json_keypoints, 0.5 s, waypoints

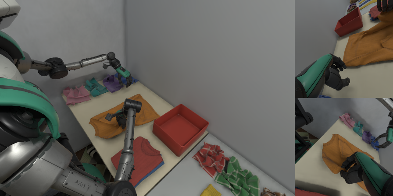R 373 -76 95, -1 -14 -99, 12 98 -14, 0, tips 16 43 122, 20 58 124, 4 58 124, -13 55 122, -28 57 109. L 596 231 107, 0 0 -100, -49 87 0, 30, tips 15 -25 124, 21 -69 125, 4 -70 126, -13 -70 122, -28 -72 109. Base. Camera 110 -499 707, 55 54 -63, 74 -67 8
{"right": {"points": [374.3, -59.2, 213.4, 371.9, -86.3, 96.1, 374.2, -66.7, 93.2], "thumb": [15.6, 43.1, 121.8], "index": [20.5, 58.2, 124.5], "middle": [4.0, 57.9, 124.2], "ring": [-12.8, 54.9, 121.5], "little": [-28.0, 56.6, 109.3]}, "left": {"points": [596.2, 231.2, 227.2, 584.0, 252.9, 107.1, 608.6, 209.2, 107.2], "thumb": [14.6, -24.6, 124.3], "index": [21.1, -69.5, 125.2], "middle": [3.8, -70.1, 125.7], "ring": [-12.8, -70.0, 121.8], "little": [-27.6, -71.8, 109.4]}, "base": [0.0, 0.0, 0.000]}

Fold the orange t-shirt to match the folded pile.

{"right": {"points": [371.1, -90.9, 190.5, 368.9, -114.4, 72.5, 371.2, -94.6, 70.2], "thumb": [16.9, 54.2, 117.2], "index": [20.4, 50.6, 122.0], "middle": [4.2, 56.4, 123.8], "little": [-27.8, 58.4, 109.3]}, "left": {"points": [597.0, 231.4, 227.2, 584.1, 252.9, 107.2, 608.5, 209.1, 107.2], "thumb": [14.7, -24.4, 124.4], "index": [21.0, -68.7, 125.2], "middle": [3.9, -70.2, 125.6], "ring": [-12.7, -70.0, 121.7]}, "base": [0.0, -0.2, 0.000]}
